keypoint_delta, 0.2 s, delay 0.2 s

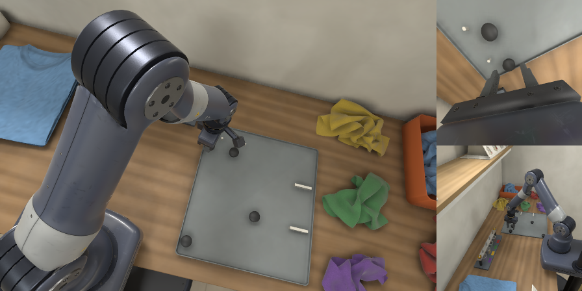R 58 746 319, 0 100 1, -43 1 -90, 48. Base. Camera 812, 10 92 38, 99 -11 0

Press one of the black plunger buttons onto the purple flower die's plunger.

R500509501500501500500501500 B500500500
